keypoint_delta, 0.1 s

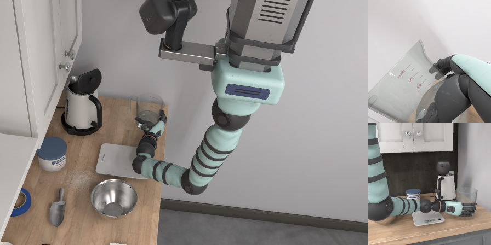R 45 1262 1350, -47 17 87, 88 -1 48, 96, tips 14 -11 123, 26 109 122, 5 106 125, -16 105 122, -39 98 105. Base. Camera 1351, 11 68 72, 99 -16 0

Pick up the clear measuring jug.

R500499500505500504493500497t506544503i499484505m500481500r500496501l500500500
